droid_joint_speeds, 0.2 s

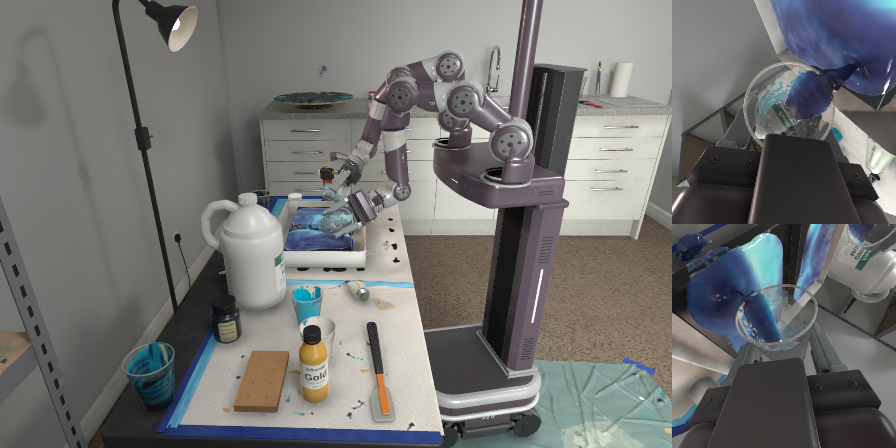R joints 25 9 84 68 -78 -53 -102, 478 -194 120, 65 56 -52, -3 70 72, 60. L joints -30 52 24 111 39 -75 -125, 522 83 126, 92 18 -34, -37 57 -73, 63. Torso joints 705. Base. Camera 682 1255 648, -13 -90 -41, -99 15 -2

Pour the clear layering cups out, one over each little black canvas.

[0.00, 0.00, 0.00, 0.00, 0.00, 0.00, 0.00, 0.37, -0.08, 0.03, 0.04, 0.00, 0.05, -0.17, -0.02, 0.35, 0.000, 0.000, 0.000, 0.00]
